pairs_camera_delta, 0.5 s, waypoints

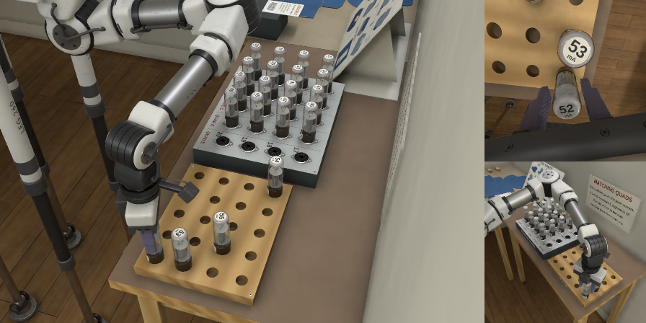R -167 138 985, 2 73 68, 4 68 -73, 42. Base. Camera 861, -1 -72 -69

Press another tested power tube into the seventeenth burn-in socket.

position x=+0 y=+2 z=+3 rotation rx=-0.1 ry=+0.0 rz=-0.1 grip=-21 | base forward=+0 left=+0 turn_left=+0.0
